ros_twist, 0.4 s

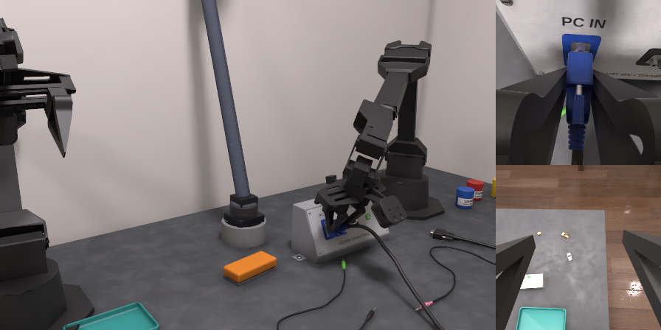R 263 -466 320, 78 5 -62, 8 -100 2, 66. L 187 94 70, -39 3 -92, 1 100 3, 14. Camera 818 -562 452, -79 55 -27, 57 82 1

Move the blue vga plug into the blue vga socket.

right_twist: {linear: {x: 0.000, y: 0.000, z: 0.000}, angular: {x: 0.00, y: 0.00, z: 0.00}}
right_gripper: {position: 0.066}
left_twist: {linear: {x: 0.000, y: -0.001, z: 0.001}, angular: {x: -0.01, y: -0.01, z: 0.02}}
left_gripper: {position: 0.034}
